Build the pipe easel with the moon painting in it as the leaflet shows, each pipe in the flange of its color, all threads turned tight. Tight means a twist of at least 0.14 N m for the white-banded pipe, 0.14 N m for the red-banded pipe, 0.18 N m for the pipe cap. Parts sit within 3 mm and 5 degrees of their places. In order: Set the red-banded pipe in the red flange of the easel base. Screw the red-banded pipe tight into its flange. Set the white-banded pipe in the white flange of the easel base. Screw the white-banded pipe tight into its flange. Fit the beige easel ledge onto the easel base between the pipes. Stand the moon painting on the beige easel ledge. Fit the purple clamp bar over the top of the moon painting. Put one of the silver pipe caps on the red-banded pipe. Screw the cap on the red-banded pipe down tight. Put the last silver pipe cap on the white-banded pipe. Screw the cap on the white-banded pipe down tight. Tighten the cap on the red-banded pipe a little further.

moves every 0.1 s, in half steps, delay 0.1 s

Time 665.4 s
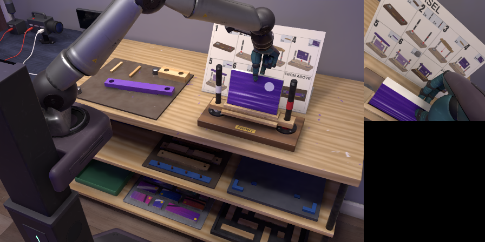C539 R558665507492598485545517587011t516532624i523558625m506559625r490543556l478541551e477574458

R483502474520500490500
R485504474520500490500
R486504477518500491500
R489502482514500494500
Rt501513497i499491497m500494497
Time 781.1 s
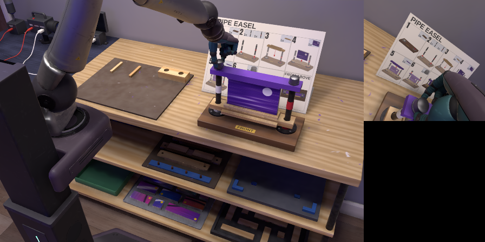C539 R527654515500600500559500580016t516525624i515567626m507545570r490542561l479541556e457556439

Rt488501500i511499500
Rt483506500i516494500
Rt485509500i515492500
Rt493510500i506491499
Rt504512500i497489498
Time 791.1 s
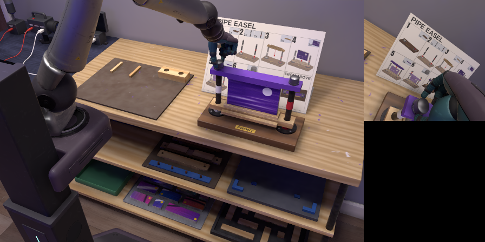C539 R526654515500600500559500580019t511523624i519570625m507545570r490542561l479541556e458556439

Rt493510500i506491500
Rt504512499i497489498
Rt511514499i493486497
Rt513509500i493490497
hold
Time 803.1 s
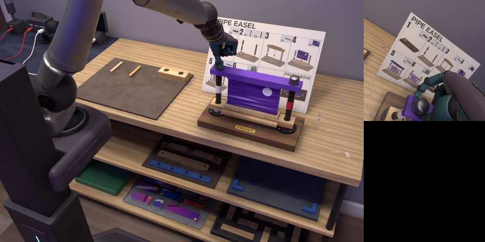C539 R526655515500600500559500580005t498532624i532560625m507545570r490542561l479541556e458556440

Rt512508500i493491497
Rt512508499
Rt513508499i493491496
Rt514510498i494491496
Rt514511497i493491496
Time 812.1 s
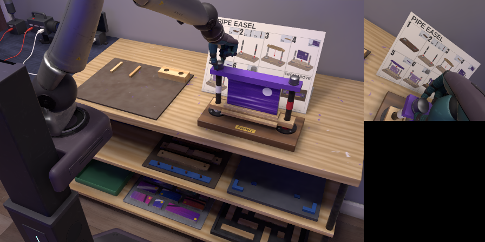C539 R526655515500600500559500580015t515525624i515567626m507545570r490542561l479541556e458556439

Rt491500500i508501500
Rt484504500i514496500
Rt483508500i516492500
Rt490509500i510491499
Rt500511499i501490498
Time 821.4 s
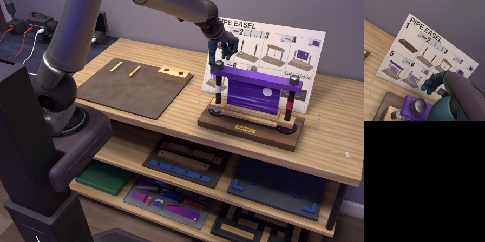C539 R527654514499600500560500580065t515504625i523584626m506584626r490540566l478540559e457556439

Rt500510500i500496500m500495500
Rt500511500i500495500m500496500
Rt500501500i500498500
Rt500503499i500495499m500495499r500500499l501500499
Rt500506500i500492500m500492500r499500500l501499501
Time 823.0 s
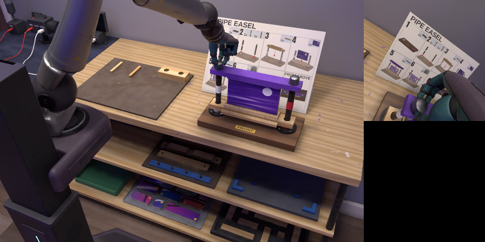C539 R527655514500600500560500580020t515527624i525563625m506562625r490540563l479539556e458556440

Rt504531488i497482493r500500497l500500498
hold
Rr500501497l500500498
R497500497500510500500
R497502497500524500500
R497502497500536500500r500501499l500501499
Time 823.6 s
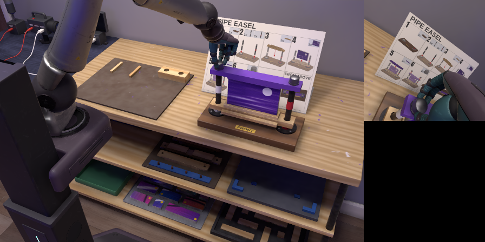C539 R527655514500600501560499580020t515527624i524563626m506561625r490540558l479539553e457556440

R497500497500542500500
R497500497500544500500
R497500497500546500500t507530489r499501499l500501499
R497500497500538500500
R499500496500530500500t510530489m499483492r499501499l500501499
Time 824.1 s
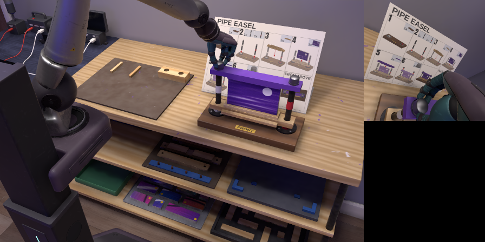C539 R527655515500600500579500561020t510527624i525562625m506563626r490541557l478541551e449552452

R499500496500522500500
R499500496500520500500t512530489r500501499
R499500496500518500500
R499498497500496500500
Rt513530488
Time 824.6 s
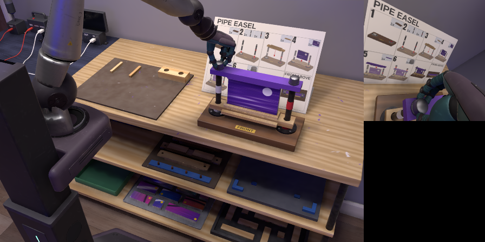C539 R527655515500600501588500548019t511527624i525562625m505562626r490543556l478542551e444551459

hold
hold
Ri496482493
Rt506516496i497491497m500492497
Rt499500500i499500500m500499500
Rt500498500i500502500m500502500
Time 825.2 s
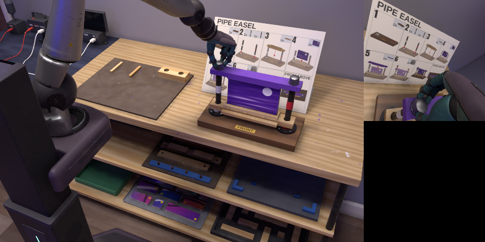C539 R527655514500600500586500552019t512527624i525562626m505562625r490543556l478542550e445551457

Rt501496500i500504500m500504500
Rt502491500i500512500m500512500r500499502l500499501
Rt503490500i500513499m501513499r500498506l501498505
Rt502496500i499508499m501509499r500499504l500499504
Ri499502500m501502500r500499503l501498504
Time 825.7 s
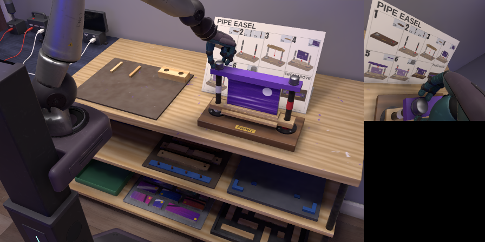C539 R527655515500600500586500551039t513518624i525573626m505573626r490541558l478540552e445551458

Rt501503500i499499500r500499505l501499504
Rl501499504
Rr500500504l500501503
Rr500500502l500500502
Rl500500501
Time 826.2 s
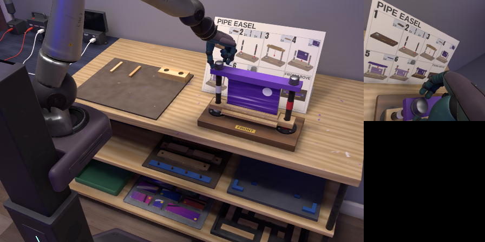C539 R527655515500600500586500551040t515519624i524575625m506575626r490540565l479539559e445551458

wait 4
R499500497
hold
hold
R499476497
R504456495500496500500
R533446481500486500500
R569452463500472500500
R603468449500462500500
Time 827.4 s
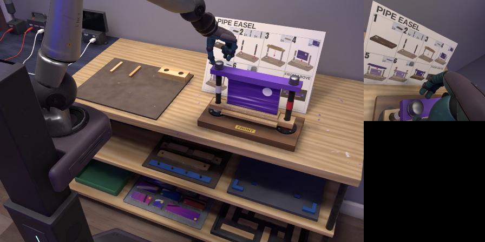C539 R528650514500600500585500553040t515519624i524575625m506575626r490540566l479539559e444550455

R622482440500454500500
R630492437502450501500
R631496433503450499500
R631496433503450499500
R629496432503450499500
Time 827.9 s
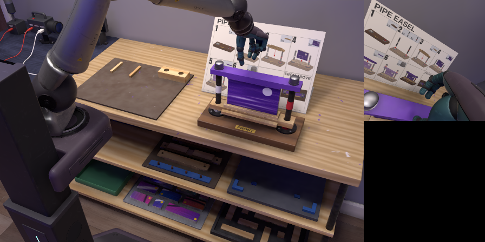C539 R550646504500600499565501576040t515519624i524575625m506575626r490540566l479539559e464561440

R626498435501450498500
R620500440500452500500
R604500445500460500500
R586500454500466500500
R557500468501478498500
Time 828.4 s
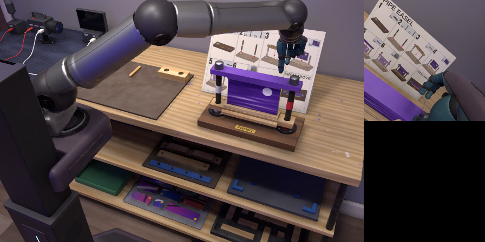C539 R575646491500600500537500593040t515519624i524575625m506575626r490540566l479539559e486585435

R529500480
hold
hold
hold
hold
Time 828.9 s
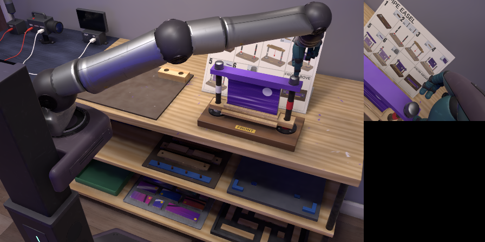C539 R583646487500600500527500596040t515519624i524575625m506575626r490540566l479539559e493597439

R496514499
R496530499
R494544498
R494548498
R495534496
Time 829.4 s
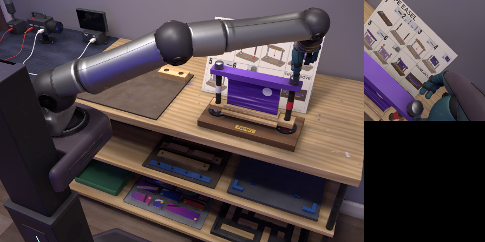C539 R583651487500600500528500596040t515519624i524575625m506575626r490540566l479539559e493597438

hold
R496504499
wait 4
R496498501
hold
hold
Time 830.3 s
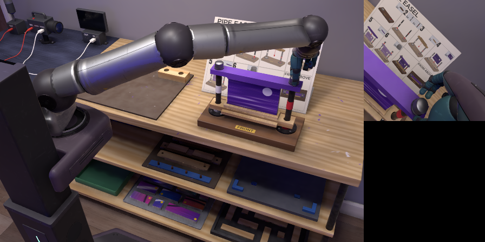C539 R583655487500600500528500596040t515519624i524575625m506575626r490540566l479539559e493598437

hold
Rt500505500i500495500m500493499
Rt500511500i500489500m500487499
Ri500489501m500488500
Rt500510500i500489500m500490500
Rt501505498i499500499m500499498
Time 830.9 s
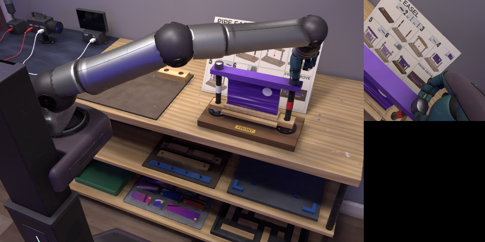C539 R583655487500600500528500596024t515526625i524565626m506565626r490540566l479539559e493598437

Rt502517494i498496497m500494495r500500498l501501498
Rt503529489i498491496m499489494r500500497
Rm499488495l501500497
Rt502528490i499487496m499486495r500500497l500500497
Rr500500497
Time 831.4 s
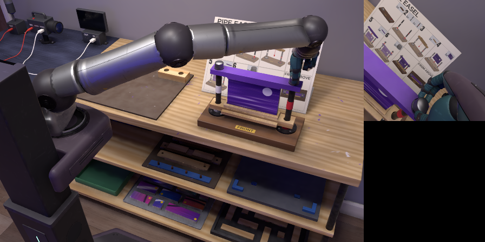C539 R582655487500600500528500596021t515528624i524565625m506564624r490540563l479539557e493598437

Ri498487496r500500497l500500498
Rt502526491i498489497m500488495r500500497l501501498
Rt503529489i498488496m500487494l501501498
Rr500501497l500501498
Rt502529489l500500498
R498498499500506500500l500501498
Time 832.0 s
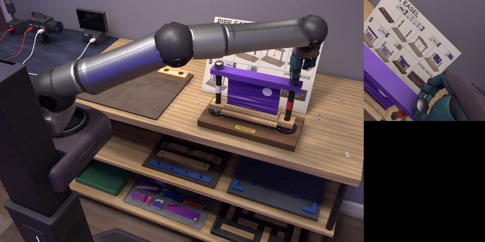C539 R582655487500600500528500596021t515528624i524564625m506564624r490540558l479541553e493598437

R498498499500520500500
R498498499500532500500r500501499l500501499
R496498499500540500500
R498498499500544500500
R498498499500544500500t504529489i498489497r499502499
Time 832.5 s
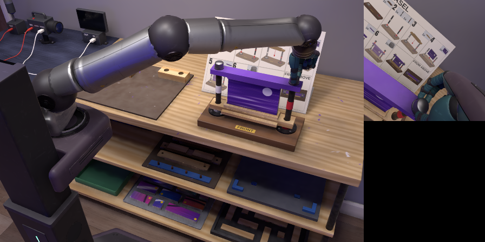C539 R582655487500600500543500590021t513528624i524563624m506564624r490541556l478542551e491593436

R498496499501544498500t504522493i498493498m500490496
R498496499501544498500t504520493i498494498
R498498499501544498500t504523492i498492497m500489496e475458511
R498498499500544500500t504527491i498490497m499487495
R498498499500546500500t505530489i498489496m499486494
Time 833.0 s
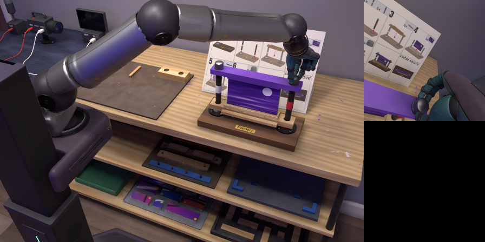C539 R582655487500600500568500573021t513528624i523564625m506564625r490543556l478542551e485583436

R498498499500546500500
R498498499500546500500
R498498499500544500500t506529489
R498498499498544499500
R499498497498544499500
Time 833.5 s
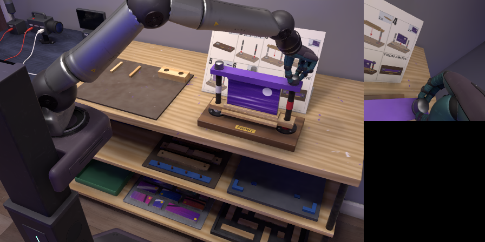C539 R582655487499600501587500549021t513528624i523563624m506564625r490543556l478542551e481576443

R497496497498540499500
R499496497501532498500
R497496497501524498500
R499496497500518500500
R499498497500516500500
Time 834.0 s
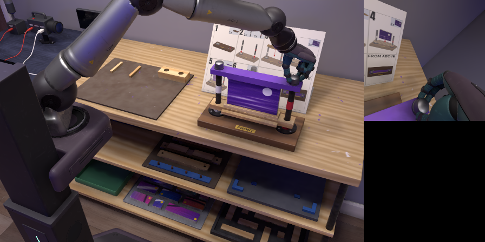C539 R582655487500600501596500528021t512528624i523563624m506564625r490543556l478542551e477573452

R499498497500516500500
R497496497500516500500t508529489m500485494
R497498497498516499500
R496498499498516499500
R496498499500516500500
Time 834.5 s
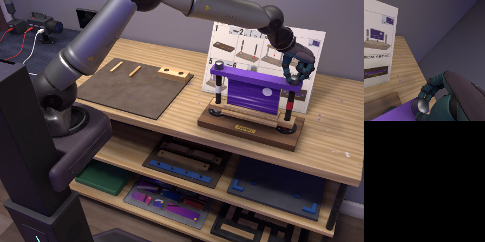C539 R583655487500600500598500518021t512528624i523563624m506565625r490543556l478542551e476572457

R496498499500516500500
R497498497500516500500t509529489m499485493
R497498497500520500500
R497498497500528500500
R496498499500538500500
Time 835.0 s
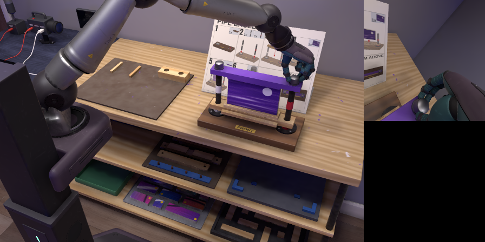C539 R582655487500600500600500507021t513528624i523563624m506565625r490543556l478542551e475572461

R498496499500544500500
R498496499500540500500t510529489m499484493
R496498499500492500500
hold
R497498497
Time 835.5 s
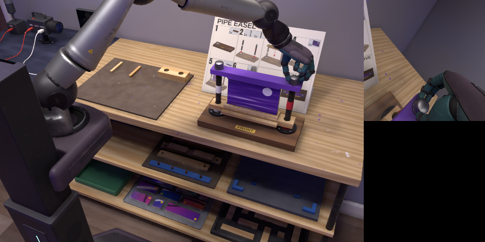C539 R582655487500600500600500491021t513528624i523563624m506565625r490543556l478542551e473573469

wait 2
Rt506520494i499492498m500490496
Rt501505499i500498500m500497499
Rt500498500i500502500m500501500
Rt500497500i500504500m500503500
Rt501493500i500507500m500506500r500499501l500500501
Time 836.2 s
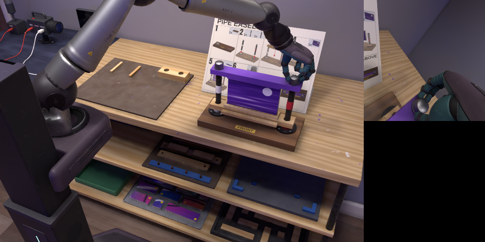C539 R583655487500600501600500498023t514527624i524565625m506566625r490543556l478542551e474572466

Rt501491500i500510500m500509500r500498504l500499504
Rt501494500i500506500m500507500r500499504l500499503
Rm500503500r500499507l501498505
Rl500499503
Rt500501500r500500504l500500503
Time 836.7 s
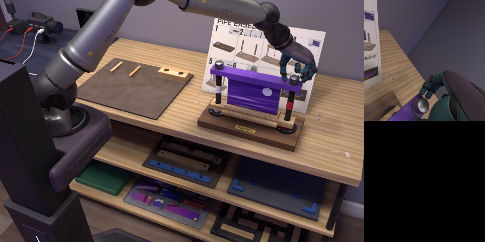C539 R582655487500600501600500498041t515519624i524574625m506575625r490541560l478540555e474572466

Rr500500502l500500502
Rr500500502
hold
Rl501500501
hold
R496498499500482500500
R496498499500458500500l500499501
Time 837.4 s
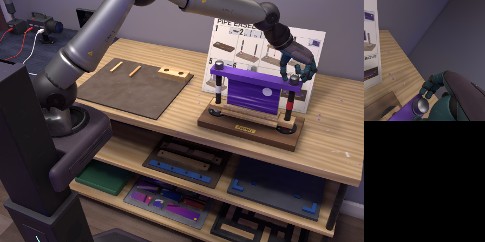C539 R582655487500600500600500498040t515519624i524574625m506574625r490541566l479540559e474572466

R497498497500438500500r500499500
R499498497501426498500
R499496497501422498500
R498496499503420499500
R498492499503420499500
